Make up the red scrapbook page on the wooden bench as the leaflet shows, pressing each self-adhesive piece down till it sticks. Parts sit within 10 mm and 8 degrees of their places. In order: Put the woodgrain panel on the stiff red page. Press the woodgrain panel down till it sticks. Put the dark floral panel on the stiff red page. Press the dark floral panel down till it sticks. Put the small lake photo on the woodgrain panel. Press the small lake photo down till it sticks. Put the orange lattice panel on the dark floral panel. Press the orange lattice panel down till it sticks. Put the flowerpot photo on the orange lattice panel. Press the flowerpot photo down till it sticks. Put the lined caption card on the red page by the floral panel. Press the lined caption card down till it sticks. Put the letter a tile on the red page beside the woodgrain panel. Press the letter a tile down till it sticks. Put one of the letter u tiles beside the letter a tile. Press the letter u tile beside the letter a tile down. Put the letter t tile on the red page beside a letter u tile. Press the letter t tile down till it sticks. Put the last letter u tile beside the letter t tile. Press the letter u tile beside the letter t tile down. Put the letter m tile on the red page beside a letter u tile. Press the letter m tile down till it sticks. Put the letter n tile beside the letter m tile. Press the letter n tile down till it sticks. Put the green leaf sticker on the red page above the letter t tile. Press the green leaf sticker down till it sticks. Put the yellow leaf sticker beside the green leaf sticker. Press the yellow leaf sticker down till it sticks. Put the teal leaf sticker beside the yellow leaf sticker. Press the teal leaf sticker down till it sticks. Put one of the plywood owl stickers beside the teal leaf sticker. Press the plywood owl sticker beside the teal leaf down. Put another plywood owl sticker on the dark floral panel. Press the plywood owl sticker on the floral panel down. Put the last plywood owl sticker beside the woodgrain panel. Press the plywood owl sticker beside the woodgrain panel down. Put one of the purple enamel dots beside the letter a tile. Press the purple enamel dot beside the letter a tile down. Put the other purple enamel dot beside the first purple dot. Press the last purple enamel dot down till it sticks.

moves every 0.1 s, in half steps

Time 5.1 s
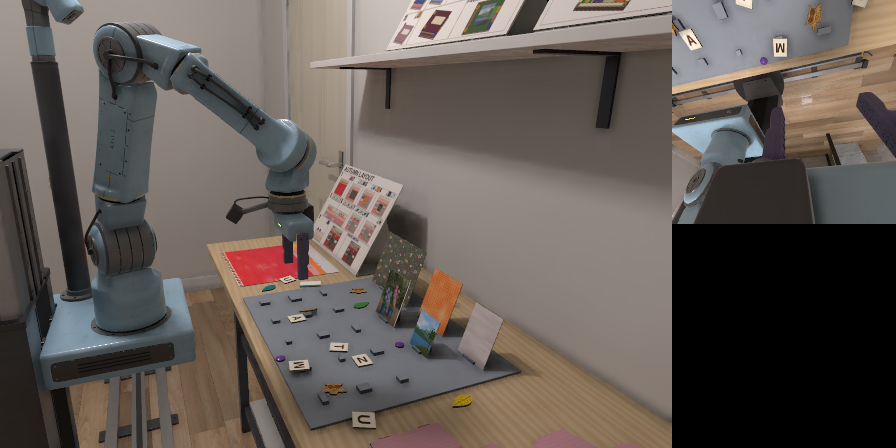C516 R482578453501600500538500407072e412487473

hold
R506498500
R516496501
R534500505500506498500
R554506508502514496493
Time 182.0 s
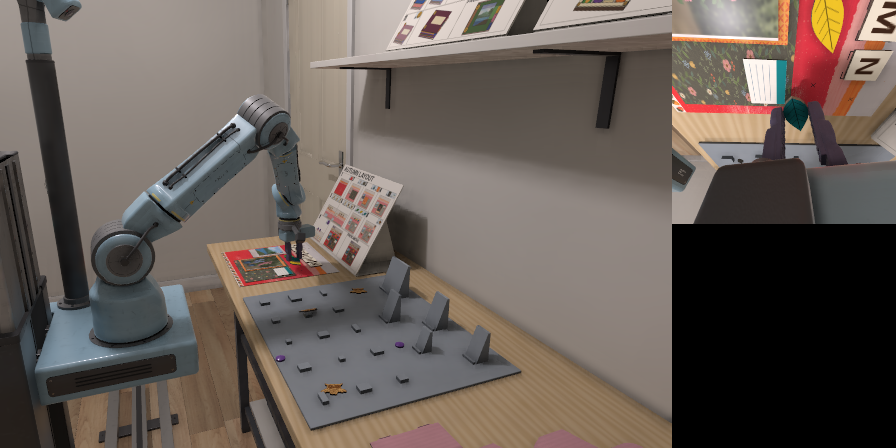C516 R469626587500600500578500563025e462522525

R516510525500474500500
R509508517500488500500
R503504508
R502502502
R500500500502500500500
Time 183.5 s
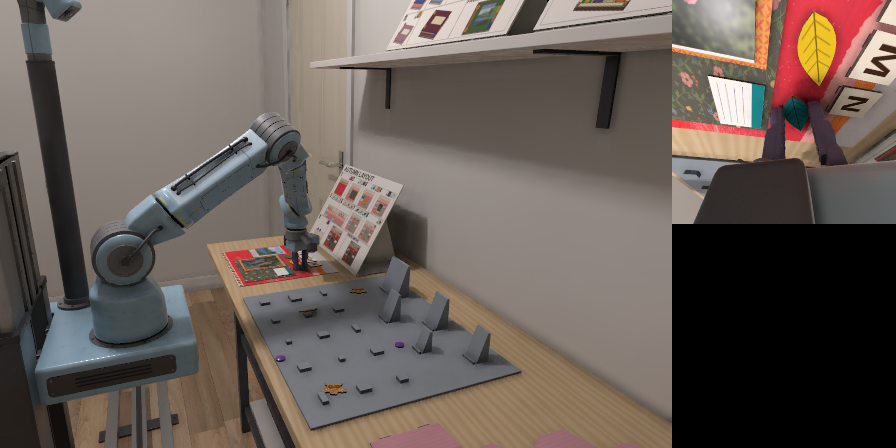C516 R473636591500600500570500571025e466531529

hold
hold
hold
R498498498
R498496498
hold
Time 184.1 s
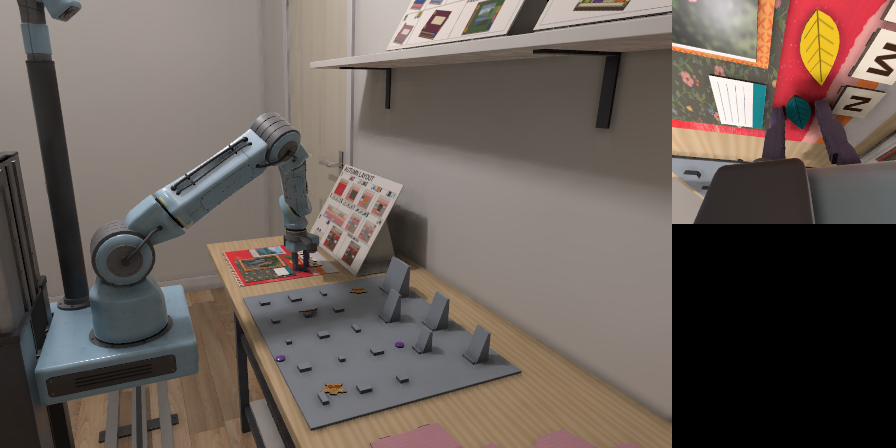C516 R473635590500600500570500571032e466530529

hold
hold
R500492500
R502486502500500500468
R512488505
R521496508
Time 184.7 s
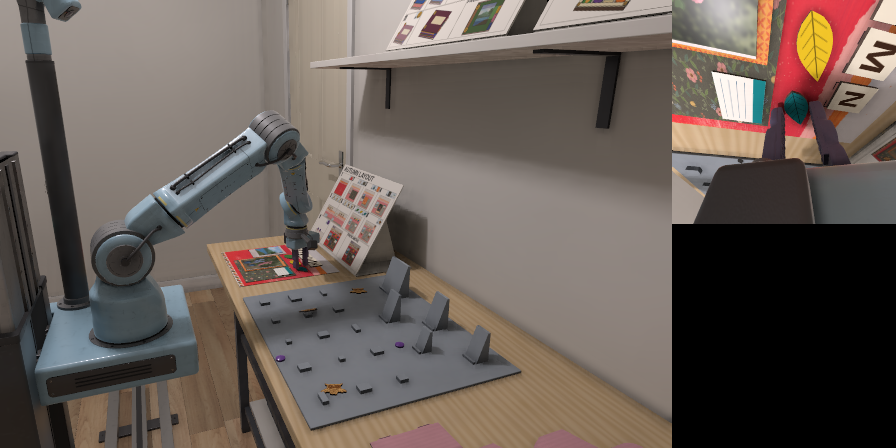C516 R473633591500600500570500571021e466530528

R519506508
R508512503
R502514502
R500512500
hold
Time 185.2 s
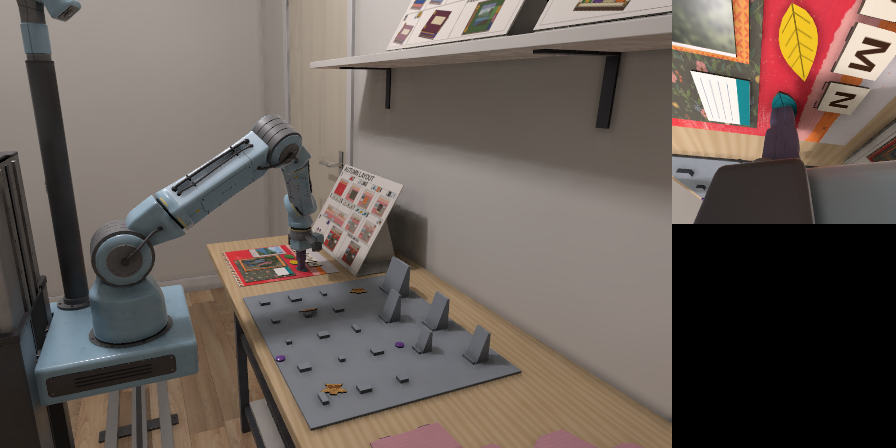C516 R476635592500600500570500571000e467532529

hold
R500498500500500500504
R500488500500502500510
R504470496500506500500
R511460491500512500512
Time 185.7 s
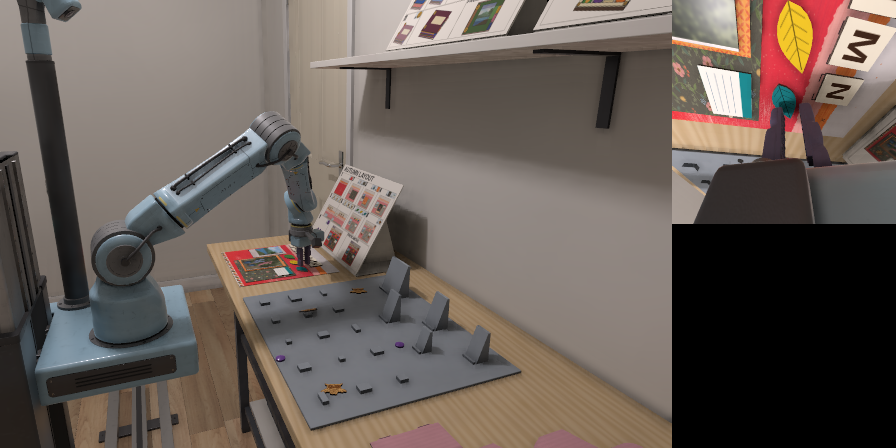C516 R477631591500600500572500569018e466530528

R524464480500528500500
R535474469500546500506
R541482463500560500500e502482472
R539486463500566500508e502486476
R541490463500570500500e500488480
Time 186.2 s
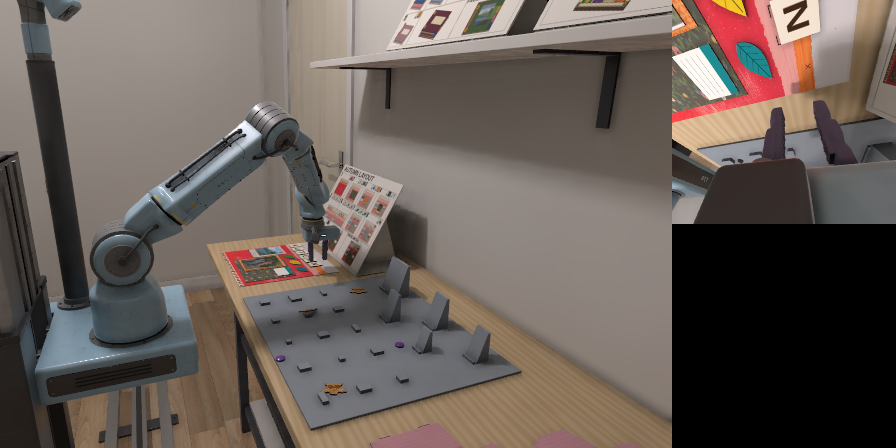C516 R486625583500600500597500526031e466524521

R539494465500570498508e499490484
R539496467500570498500
R537498467500568500505
R537500469500568500500
R537500467500570500500
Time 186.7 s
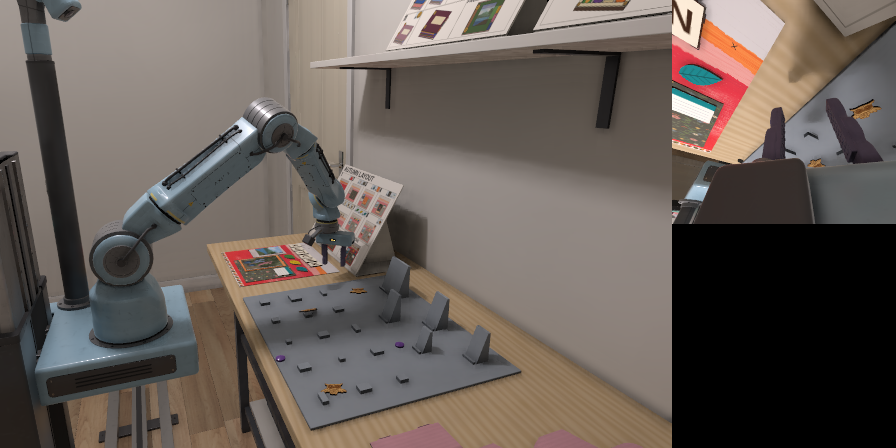C516 R497624574500600501592500461043e466522517

R537500467500568500500
R537502467500568500500
R539504467498568500500
R539504465498568500500
R541506463500568500500
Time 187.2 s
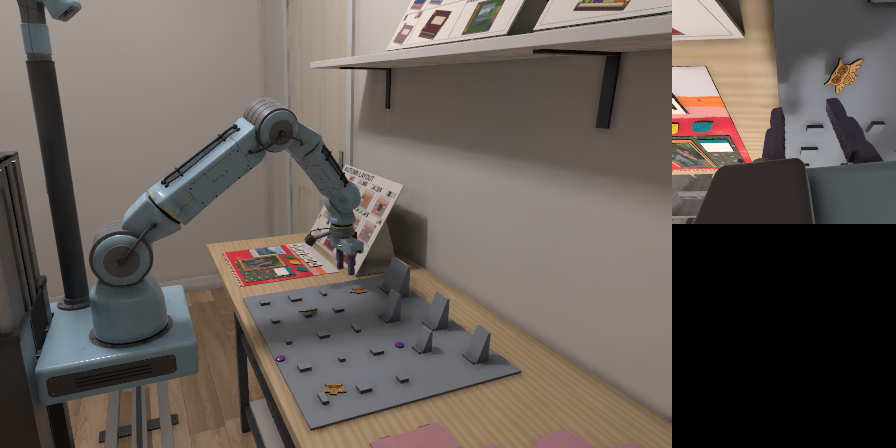C516 R507625564500600500550500413043e466522516

R543506461500566500500
R541508463500558500500
R534510471500546500500
R526510478500528500500
R517510485500510500500
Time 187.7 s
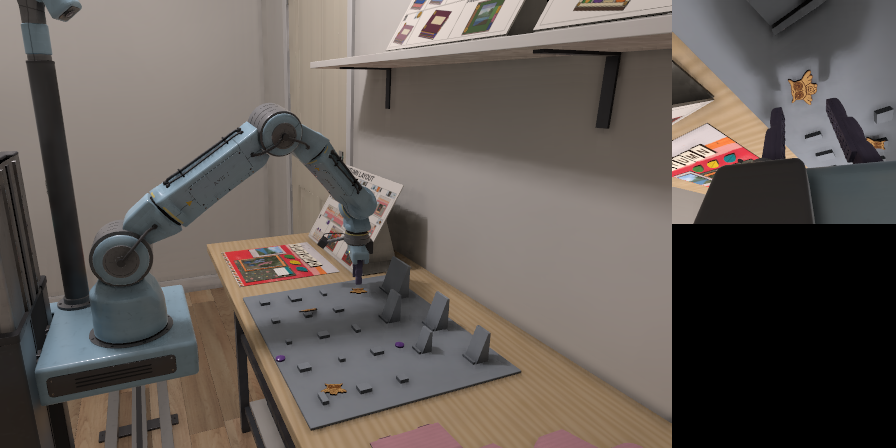C516 R517627556500600500510500400043e468524515

R509506493
R502502498500500500500
hold
hold
R500510500500502500500
R500520500500504500500
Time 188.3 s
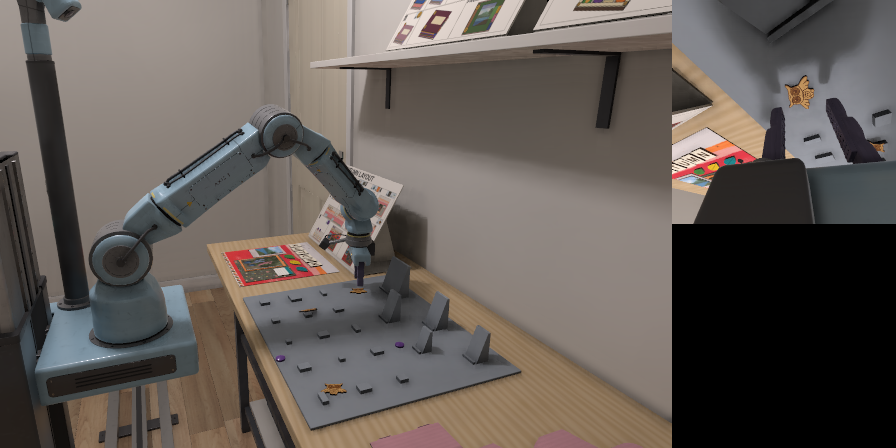C516 R517628556500600500509500400043e469525515

R500528500e512516501
R500528500e512516499
R500524498
R500518500
R500510500
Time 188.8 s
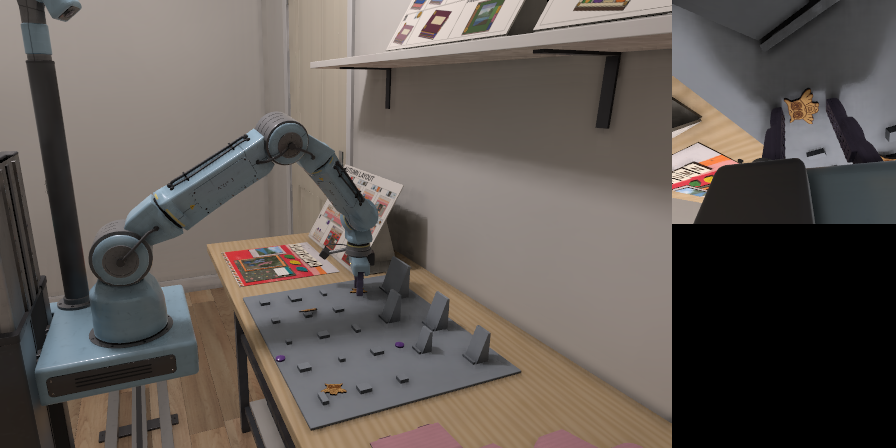C516 R517635555500600500508500400043e472529515

hold
hold
R500502500500500500497
R500500498500500500479
hold
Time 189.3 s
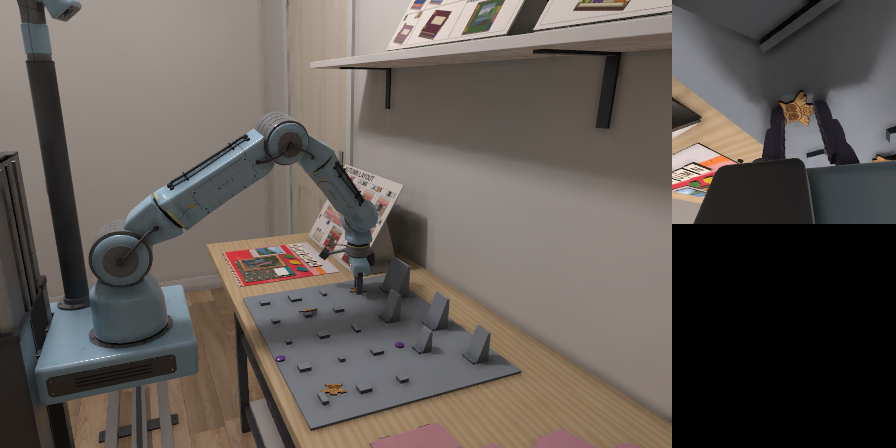C516 R517635555500600501508501400031e472529515

R500500496
R500500496
hold
R500500498
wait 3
R500490500
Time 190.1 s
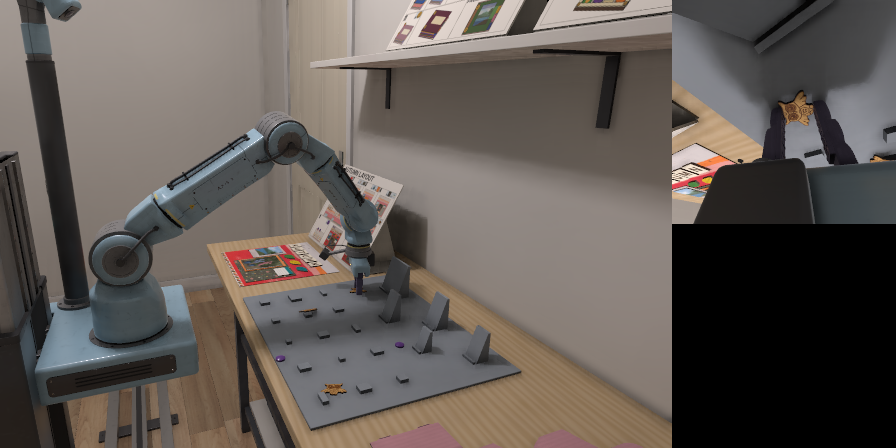C516 R517635554500600500508500400030e472528515

R500480502500502500500
R495470508500508500500
R491468515500518500500
R484468529500534500500
R477476538498550500500
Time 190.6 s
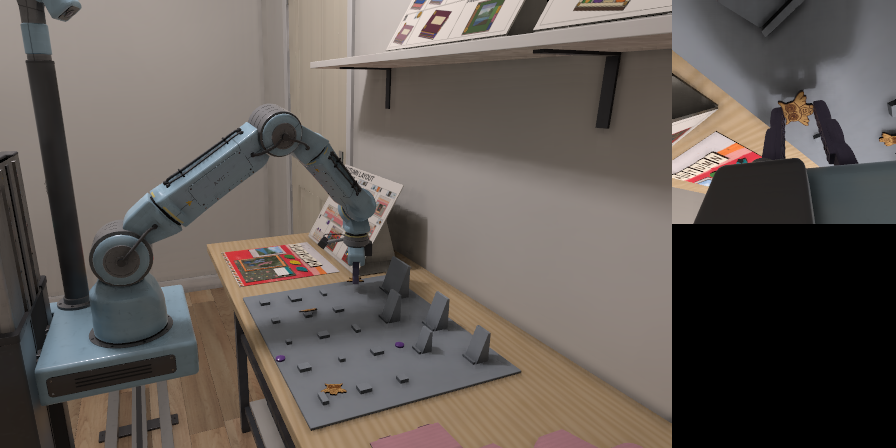C516 R515628558500600501493501400030e468524517

R474484546498558500500
R474488548500564500500
R474492546500566500500
R474496544500564500500
R474500544500564500500
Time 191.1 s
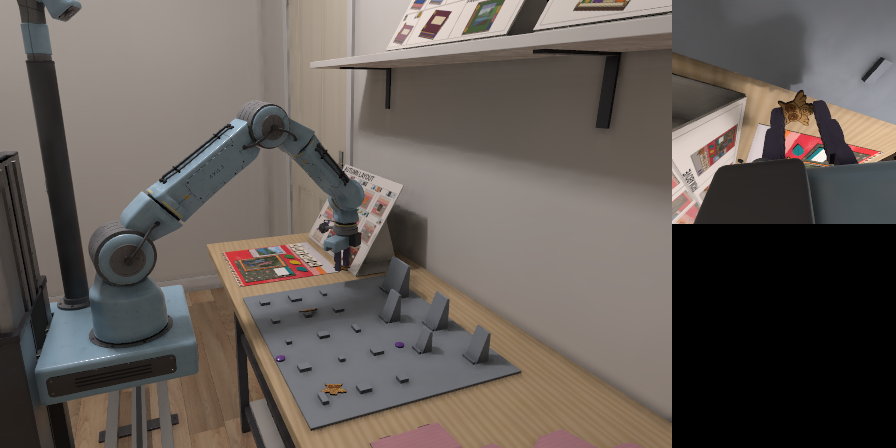C516 R508625570500600500438500421030e459522529

R474502544500566500500
R474502544500566498500e475504538
R474502544500566498500e473506538
R474504546500566500500
R472506550500562500500
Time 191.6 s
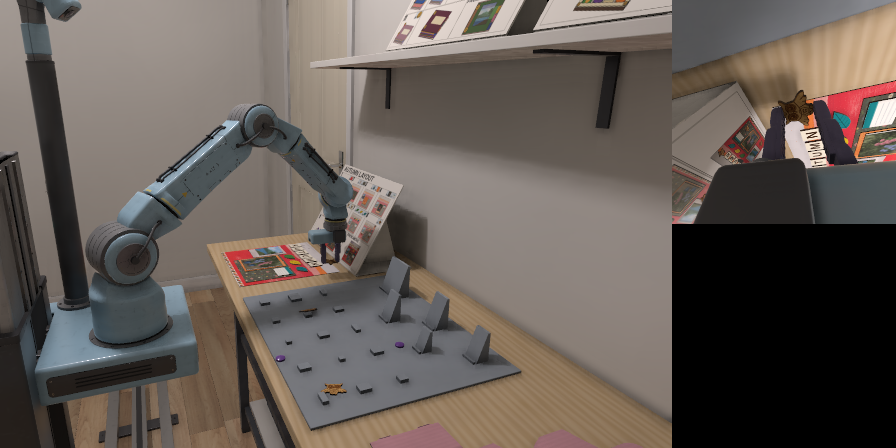C516 R501625583500600500404500472030e451524541

R472506546500554500500
R477508536500542500500
R484510527502526500500
R490508519502512498500
R495506510
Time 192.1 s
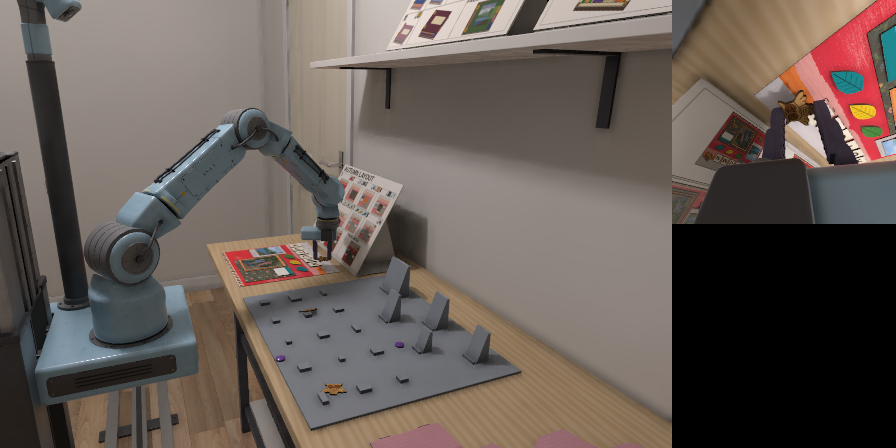C516 R495627592500600501400500506030e446527549

R500502502500500500500
R500500498
hold
R500502500
R500510498500502500500
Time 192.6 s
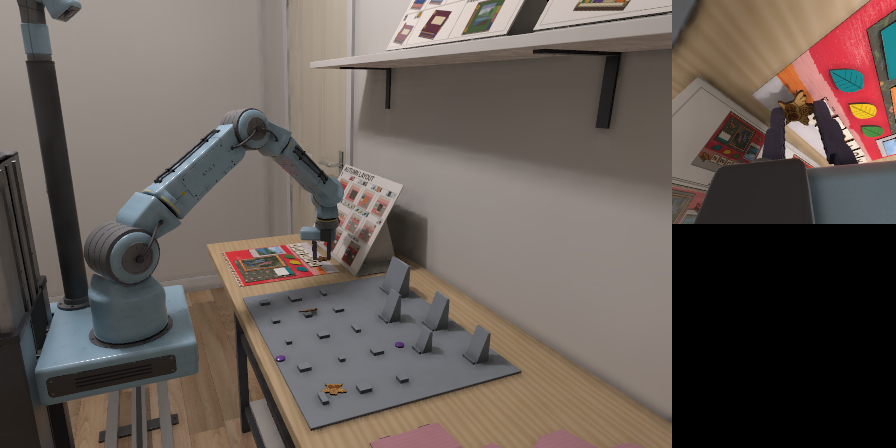C516 R495628592500600501400500506030e446527549

R500520496500504500500
R498530496498504500500
R498536498500504500500
R500530500
R500520498500502500510
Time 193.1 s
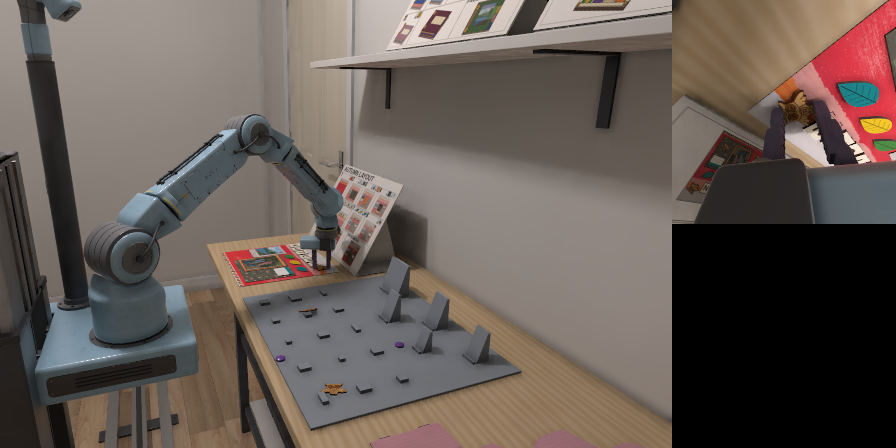C516 R495635591500600500400500509030e447531551

R500508500500500500507
R500502500500500500500
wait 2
R500500500
R502500500
hold
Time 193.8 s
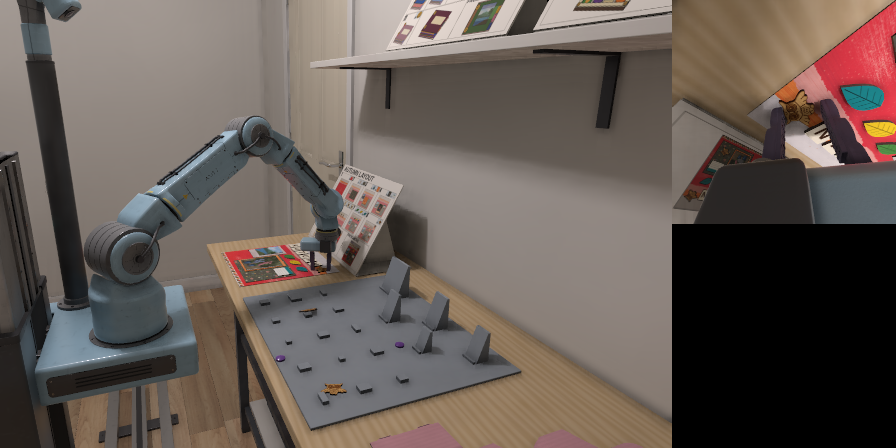C516 R495636591500600500400500510037e448532551

hold
hold
R502492500
R500486500500500500463
R490488503
R480494504
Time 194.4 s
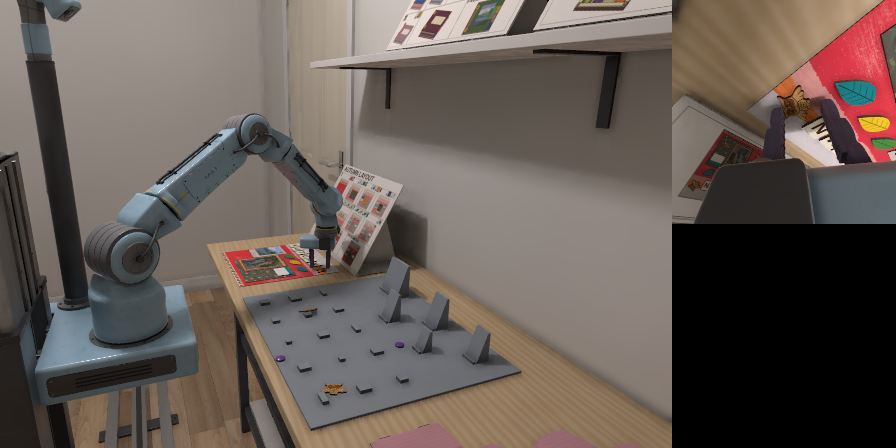C516 R494634592500600500400500510037e447530551

R482502505
R490510503
R496512502
R498510500
R500506500
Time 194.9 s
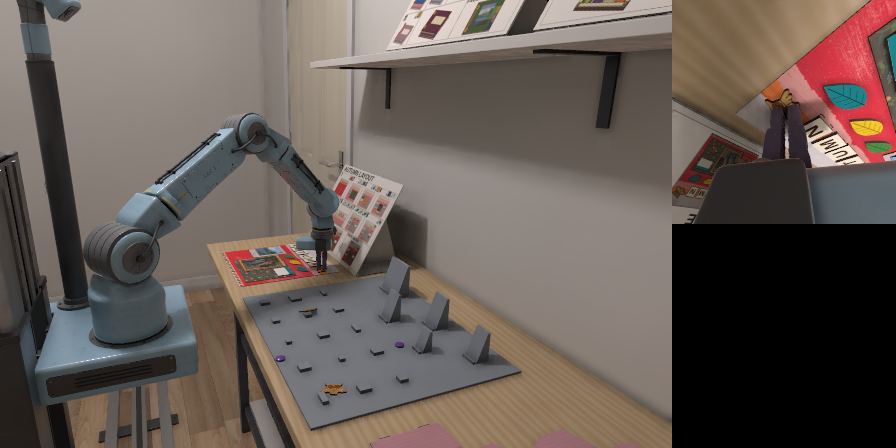C516 R492635592500600500400500510000e445530552

hold
hold
R502498500500500500504
R502488498500500500510
R501470492
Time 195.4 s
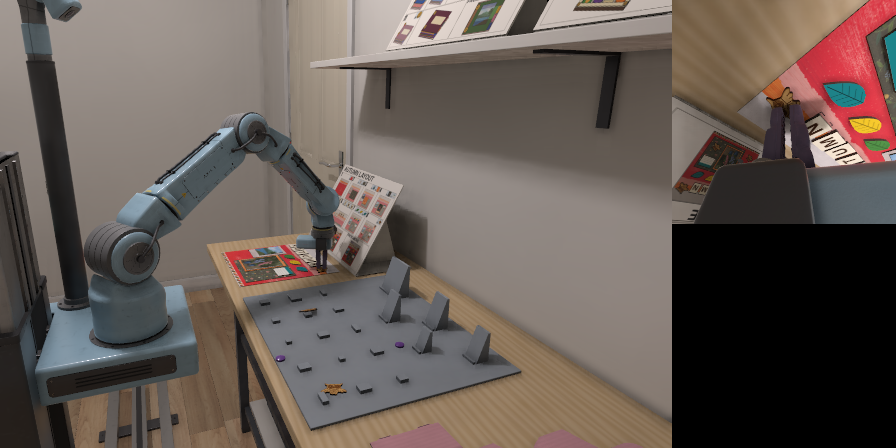C516 R492634592500600500400500510013e445530551

R499456482498498500513
R499456460494492498500
R499466434492486495518
R499474408488478495500e493452459
R499482390482472495530e493454457
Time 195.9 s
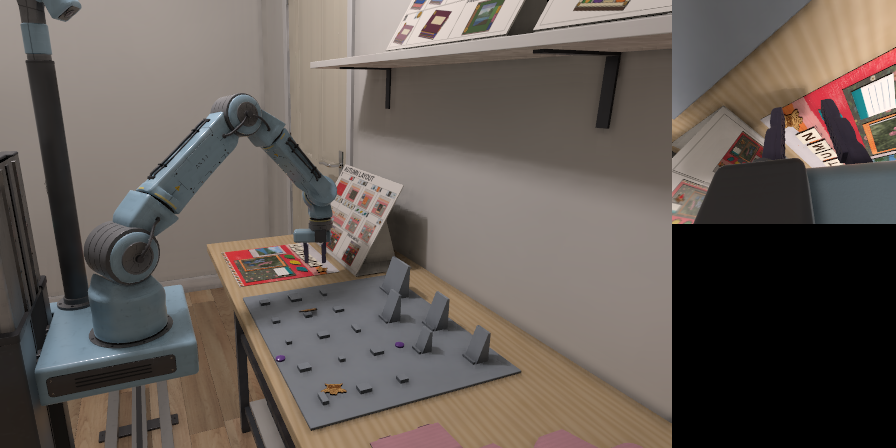C516 R492624575504600493400504496041e442519544

R497490383480470494500
R497496379480468496511
R499500382478468496500
R499504382478470498500
R497506389480474498500
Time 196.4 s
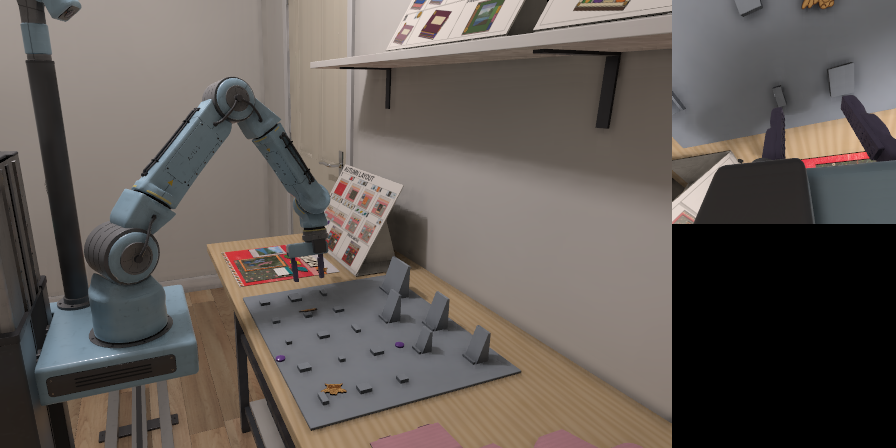C516 R492624543512597477406504467057e440510535

R498510398482478499500
R499512416486482499500
R499512436490488501500
R499512460494494502500
R500510476
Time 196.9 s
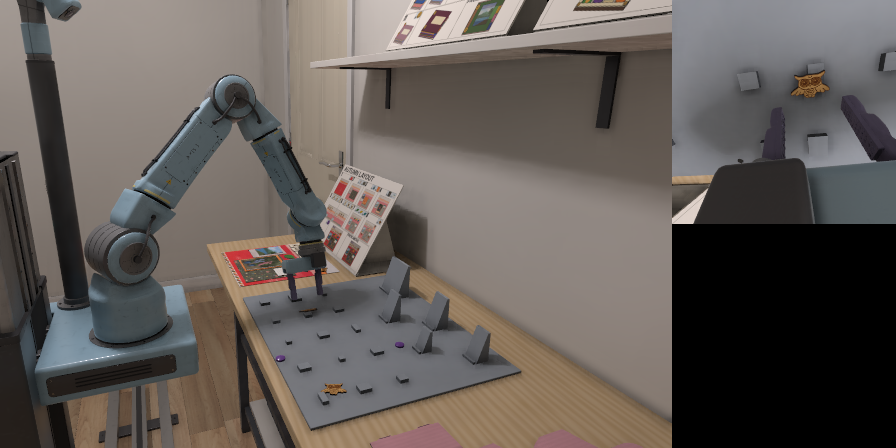C516 R491627525515594470410500456057e441509533

R501506490
R500502498
hold
hold
R500510496498502502500
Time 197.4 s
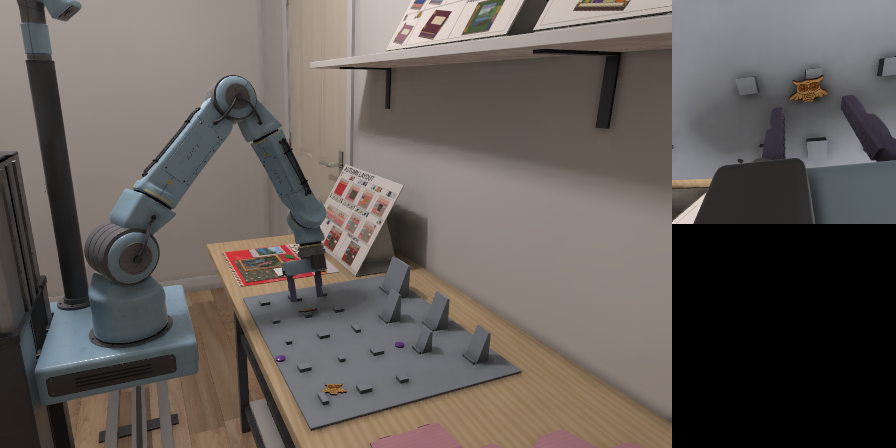C516 R491627524515594470410500456057e442509533

R503520492498504502500
R503526490500504502500
R503526490500502502500
R503524492
R502518496
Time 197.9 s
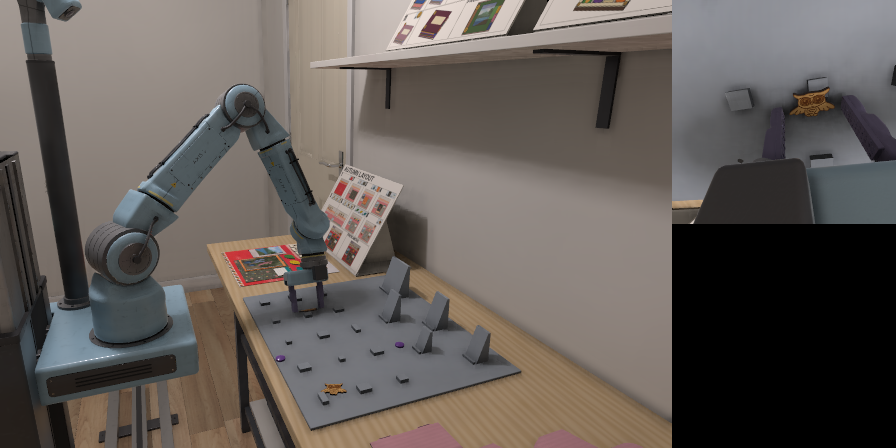C516 R492634522513594468409498458057e446514535

R500508498
R500502498
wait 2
R500500500500500500497
R498500500500500500478
R496500500
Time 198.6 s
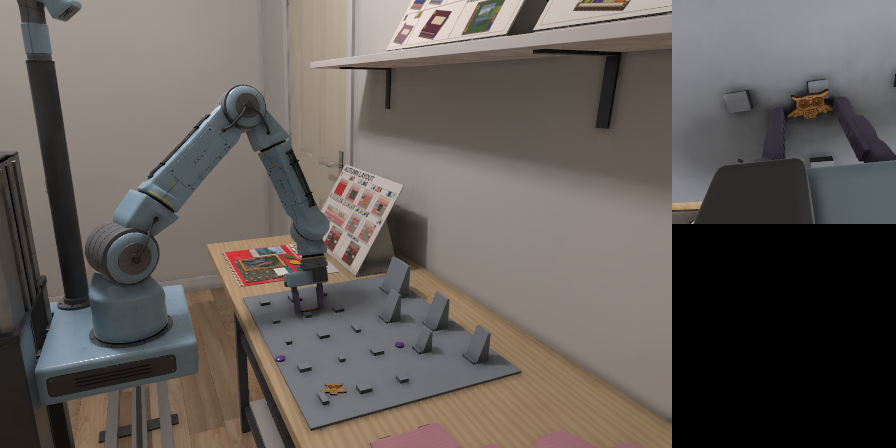C516 R492634522513594469409498458047e446514535

R496498498
hold
R498500500
hold
hold
hold
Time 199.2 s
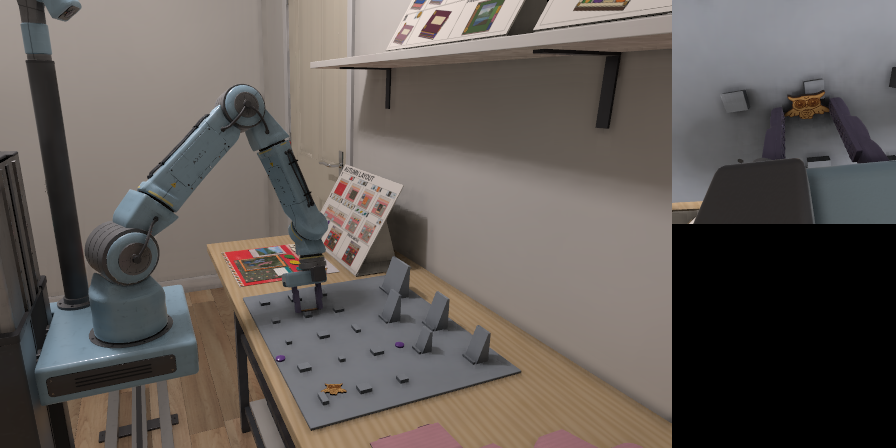C516 R491634522513594469409498458045e446514535

R500490502
R495480508
R489466515500496502500
R482460527502492504500
R464462549503482508500e469466480
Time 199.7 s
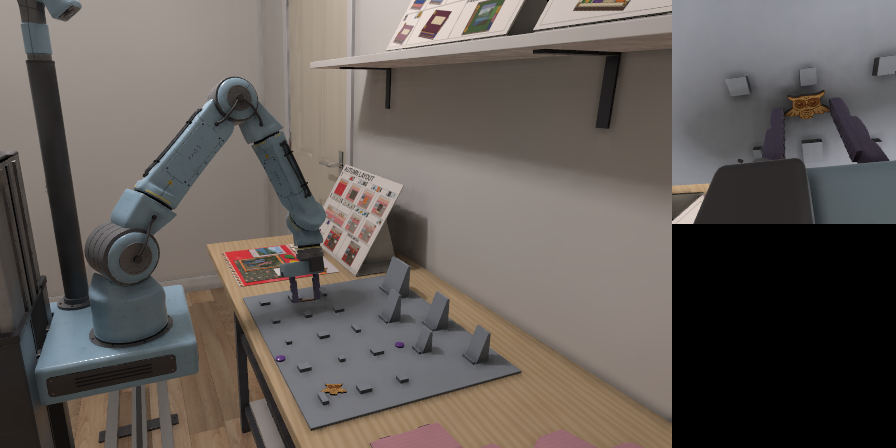C516 R489628525512594470411497455045e441509533

R448470570505470512500
R437478587509458517500
R428486599511450519500
R426494603513446519500
R424498604515442519500
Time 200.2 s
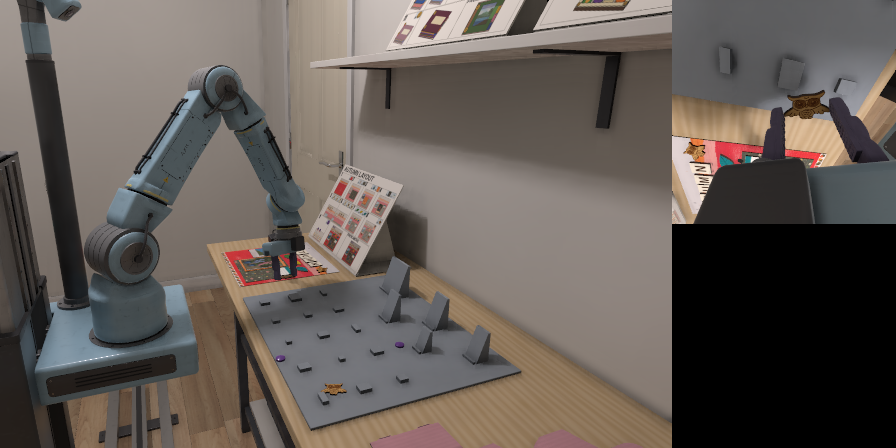C516 R471622549508598481437491423045e434503530

R426502603515440517500
R426506603515442515500
R430512597515450511500
R435514589513456509500
R446514576510466507500
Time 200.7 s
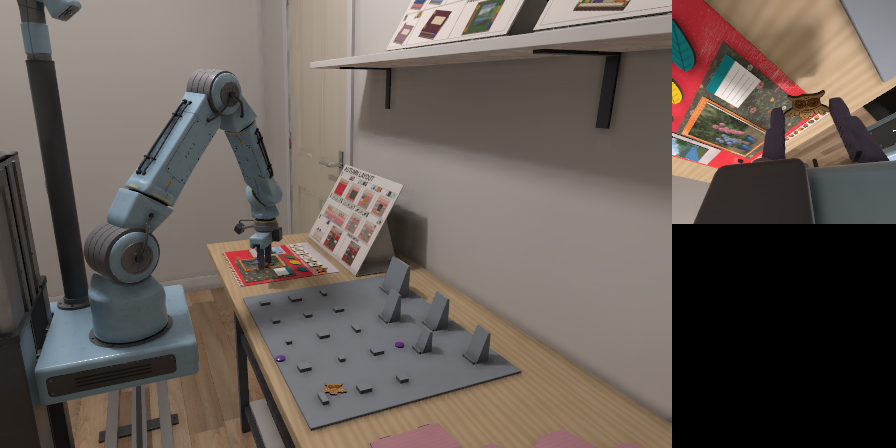C516 R452624575501600496483497402045e432505535

R457514559508476503500e502518524
R471514538506488500500
R484512521502496500500
R493508510
hold
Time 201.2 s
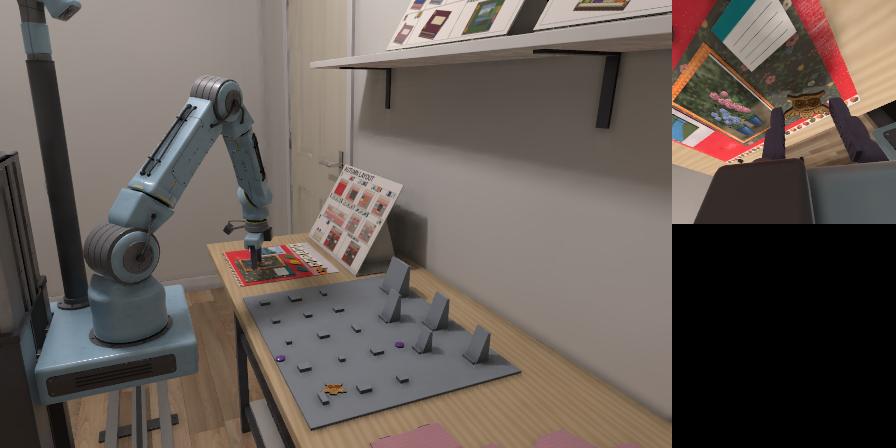C516 R444627585500600500494500400045e432509540

R502500500
hold
hold
hold
R500510500
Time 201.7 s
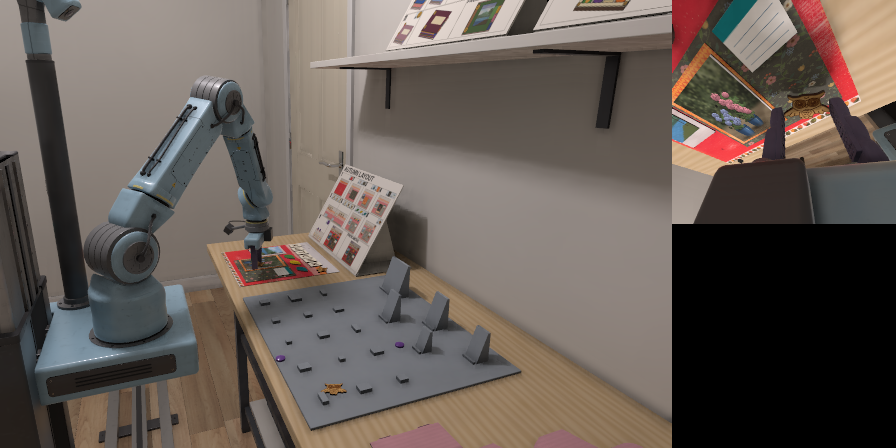C516 R445628585500600500494500400045e432509540

R500520500500498500500
R500530500
R500534500500498500500
R500528500
R500518500500498500510
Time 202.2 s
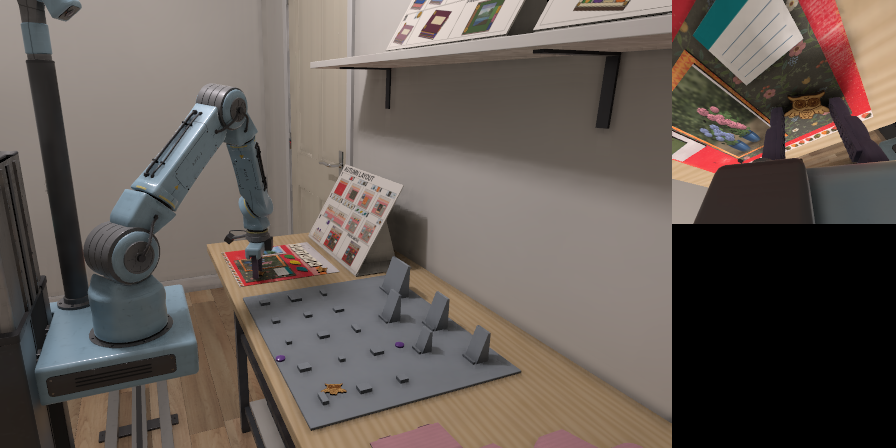C516 R445635585500600500495500400045e434513544

R500508500500500500507
hold
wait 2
R500500502
hold
R500500502
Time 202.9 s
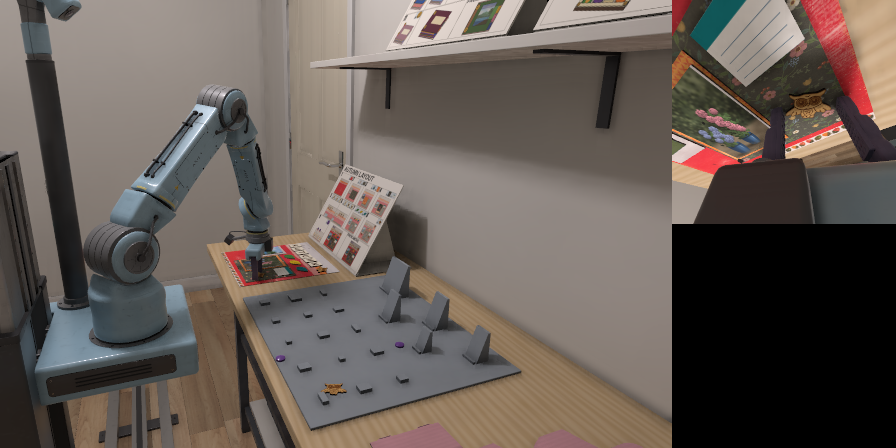C516 R445636585500600500495500400052e434514545

hold
hold
R502492500
R502486496500500500460
R503488482500500500460
R504496468500500500460
